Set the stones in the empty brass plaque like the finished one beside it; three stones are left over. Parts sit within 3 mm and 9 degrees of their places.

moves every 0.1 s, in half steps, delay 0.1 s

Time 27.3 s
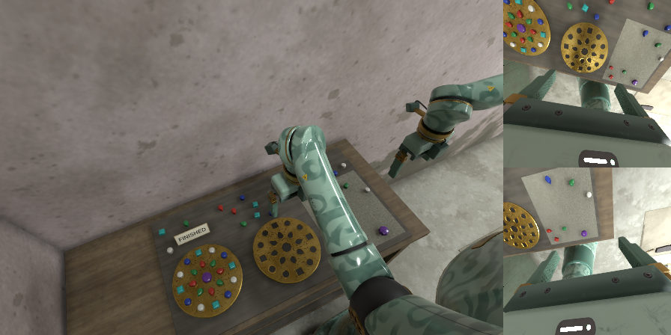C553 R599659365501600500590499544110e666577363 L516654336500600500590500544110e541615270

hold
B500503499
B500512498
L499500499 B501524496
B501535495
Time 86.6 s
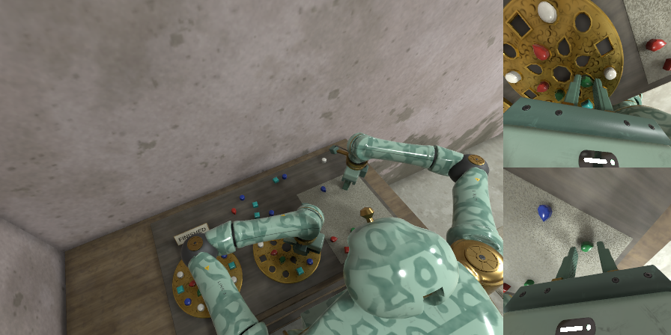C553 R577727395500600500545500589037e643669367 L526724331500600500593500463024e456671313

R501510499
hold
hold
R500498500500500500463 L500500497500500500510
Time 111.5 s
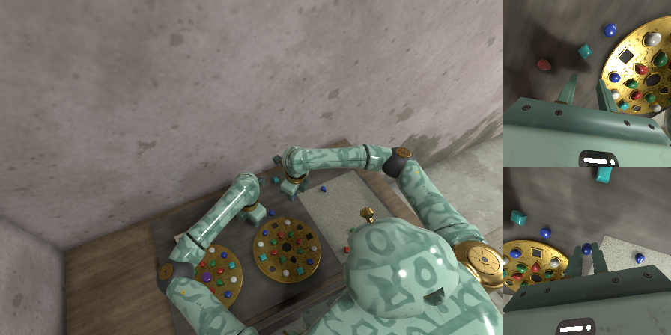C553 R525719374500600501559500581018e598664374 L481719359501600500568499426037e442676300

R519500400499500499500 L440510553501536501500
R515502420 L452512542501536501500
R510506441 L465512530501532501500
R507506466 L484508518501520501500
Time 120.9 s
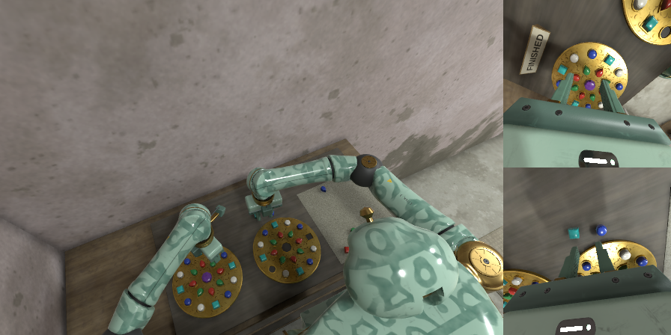C553 R495722364501600500598499521031e565661362 L455705324500600501569501428050e422665262

R480508513501516501500
R494502505
hold
hold
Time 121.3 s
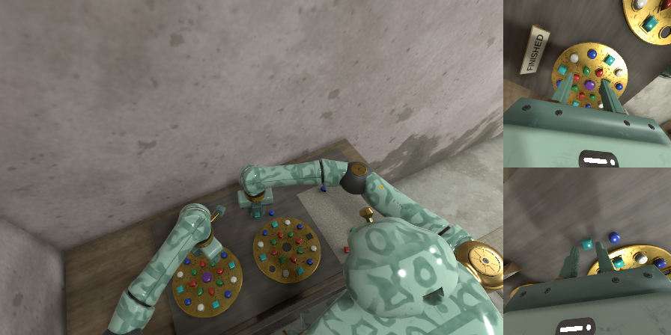C553 R491724367500600500599500512031e563662360 L455705324500600501569501428050e422665262

R500508500
R500518500
R500524500
R501520499
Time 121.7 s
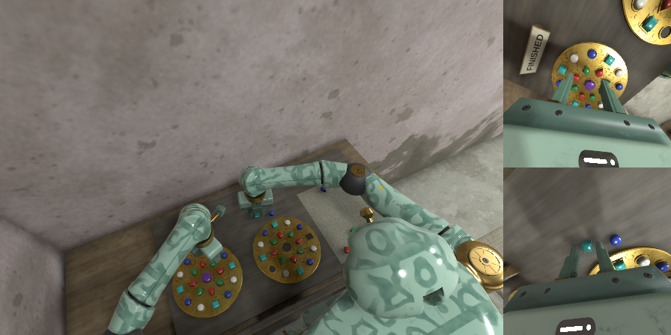C553 R491727367500600500599500512031e562664359 L455705324500600501569501428050e422665262

R501512499
hold
hold
R499498499500502500469
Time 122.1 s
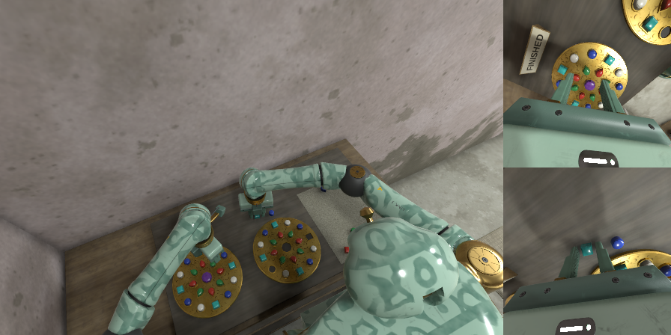C553 R491729367500600500599500512031e562665359 L455705324500600501569501428050e422665262

hold
hold
hold
R501496499
R501482499
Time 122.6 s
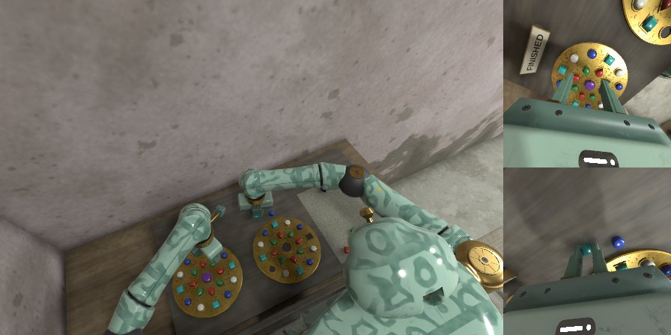C553 R491728367500600500599500512018e562664359 L455705324500600501569501428050e422665262

R506466497500498500500
R529462487500492500500
R556468472500488500500
R583474460500484500500
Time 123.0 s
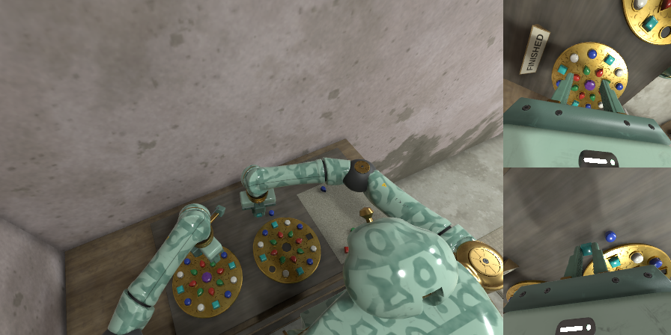C553 R496722364500600501599500516018e569660364 L455705324500600501569500428050e422665262

R599482451500482500500
R605488448499484499500e588488538
R608492446497484497500
R605496448499484499500
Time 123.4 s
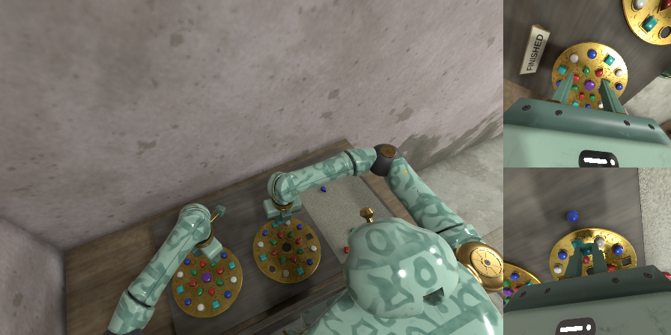C553 R514719355499600501596501526018e583657370 L455705324500600501569500428050e422665262

R599498451500482497500
R582504459500482497500
R561508468499484499500
R530506483
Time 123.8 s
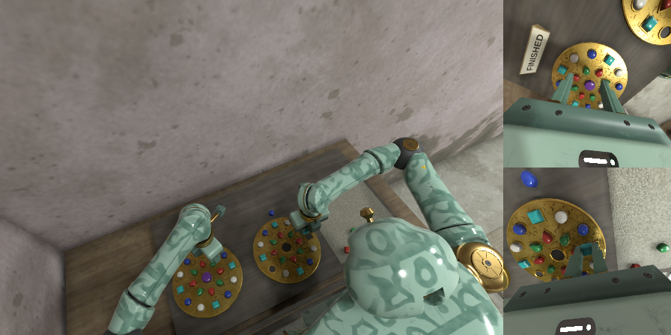C553 R534719345499600501592501539018e600655374 L455705324500600501569500428050e422665262

R512502492
hold
R500500500
R501502501
